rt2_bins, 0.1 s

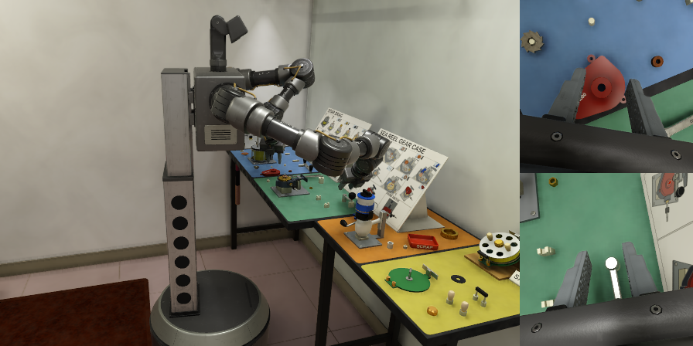R 540 -177 68, -9 66 -74, 99 13 0, 34. L 321 187 66, 19 41 -89, 90 -43 0, 44. Base. Camera -48 -1564 642, 16 93 -34, 99 -16 2

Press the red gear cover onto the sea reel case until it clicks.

0 128 128 128 128 128 128 175 128 128 128 128 128 128 154 128 128 128
